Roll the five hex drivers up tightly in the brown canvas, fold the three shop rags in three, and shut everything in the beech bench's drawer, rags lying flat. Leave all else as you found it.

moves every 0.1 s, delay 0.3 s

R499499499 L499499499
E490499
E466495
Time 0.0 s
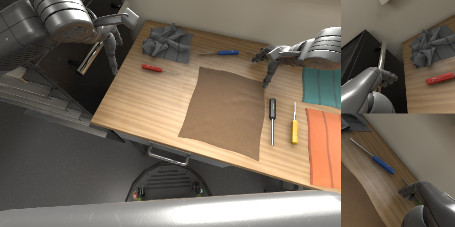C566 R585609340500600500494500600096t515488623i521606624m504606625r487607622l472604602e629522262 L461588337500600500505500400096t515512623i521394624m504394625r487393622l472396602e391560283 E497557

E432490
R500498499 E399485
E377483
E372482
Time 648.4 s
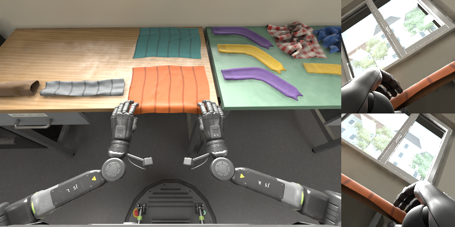C560 R530624324485548587499412548030t515526624i521569625m504571625r488570622l472570609e610610240 L468624324513548587500588452024t516470623i521433625m504430625r487432622l472431609e393611233 E500552

R500497499t499504500i500496500m500495500r500495499l500495500 L500497499t500494498i500503499m500502499r500505500l500505500
R500497499t499504500i500496500m500495500 L500496499t501486496i499507498m500503499r500505500l500505500
R501497499t500504500i500496500m500495500r500495500l500496500 L500496499t502480493i499510497m500505498
R501497498t500504500i500496500m500495500r500496500l500497500 L500497499
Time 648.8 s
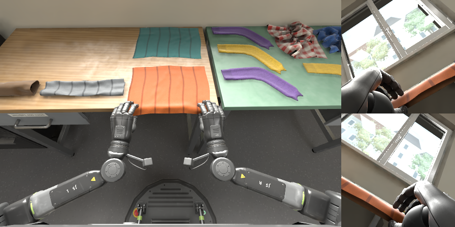C560 R530623324485548587499412548021t515529624i521564625m504565625r488563622l472565609e610610240 L468623323513548587500588452017t515469624i521437625m504436625r487437621l472435609e392610233 E500552

R500497499t500504500i500496500m500495500r500495500l500495500 L500498499i500507498m500503499r500502500l500501500
R499497499t500504500i500495500m500495500r500494500l500495500 L500498499i500508498m500502500l500501500
R500497499t500505500i500495500m500495500r500495500l500494500 L500498499t501492497m500502500r500502500l500502500
Rt500505500i500495500m500495500r500494500l500494500 Lt501491497i500509497m500502500r500502500
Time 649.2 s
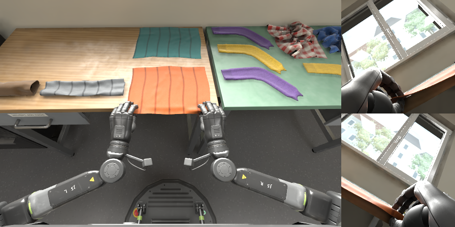C560 R531622323485548587499412548010t515534624i521559625m504559625r488558622l472560609e610610239 L468621323513547587500588452000t516456620i521442624m504441623r487441622l472440609e392610233 E500552

R500499500t500505500i500495500m500494500r500494500l501494500 Lm500502500r500502500l500502500
Rt500506500i500494500m500493499r500495499 Lt501490496i499510497r500502500l500502500
Rt500508499i500494498m500492498 Lm500502500
Rt501510497m501495497 Lt501490496i499511497r500501500
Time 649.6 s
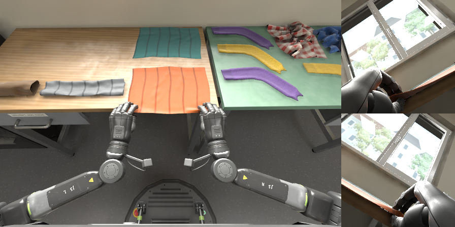C560 R531621323485548587499412548002t515538625i521554626m504555626r487552622l472553610e610610239 L468621322513548587500588452000t516455621i521442625m504443623r487444622l472442609e392610233 E500552

Rt502519493i499491497m501492496 Lt501489496r500501500l500501500
Rt503528490i498488496m501489495 Li499511496m500502499r500502500l500502500
Rt503529489i498488495 Lt501488495i499512496
R500501501498500500500 L500499501499500500500r500502500
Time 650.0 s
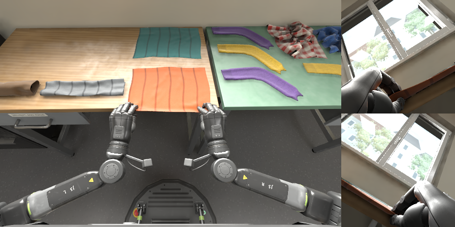C560 R530621323486547587499412548000t515538626i522549625m504554627r487549622l473549609e610610239 L468621322513548587500588452000t516455621i521443625m504445624r487446622l472444609e392610233 E500552

R501497503493500500500 L500495503494500500500t501488495
R501493505487500500500m502488495e505494508 L499490505488500500500m500502500l500501500
R501491506484500500500r500499500e504492513 L500488507485500500500
R500489507484500500500 L500488507484500500500i499512495
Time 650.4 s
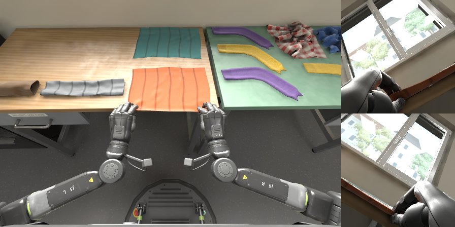C560 R530620323486550585499414551000t515539626i522549625m503553627r487548621l473549609e611610240 L468620323513550585501586449000t516455621i521443625m504445623r487448622l472445609e392610233 E500552

R500488508485500500500 L500488508484500500500t501487494i499513495m500502499
R499487509485500500500 L500488509484500500500
R499488510484500500500 L500488510485500500500t502487495
R500489511484500500500 L500489510485500500500
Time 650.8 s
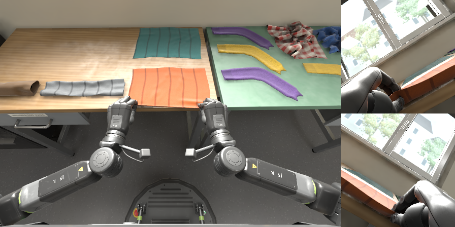C560 R531617326486568572499428569000t515540626i522550625m504548626r487547621l473549609e612607246 L468616325513568572501572431000t516454621i520443625m504446624r487448622l472446609e390608239 E500552

R500490512484500499500 L500490511484500499500r500501500
R500491513484500499500 L500491513484500499500m500503499l501501500e504490532
R499492513484500500500e495487529 L500491514484500500500e505489533
R500493514485500500500 L500492514484500500500e507489531
